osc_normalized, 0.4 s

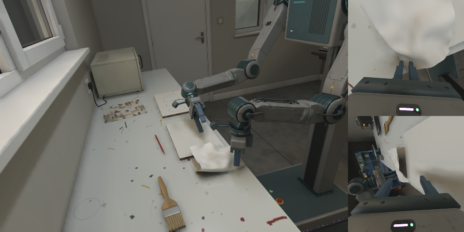R 693 90 78, 0 87 -50, 0 -50 -87, 76. L 639 313 31, 5 0 -100, -52 -85 -3, 14. Camera 949 892 565, -15 -88 -45, -97 22 -11

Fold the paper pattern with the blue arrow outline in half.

[0.000, 0.000, 0.000, 0.000, 0.000, 0.000, -0.38, -0.002, 0.003, -0.017, 0.007, 0.012, 0.000, 0.75]
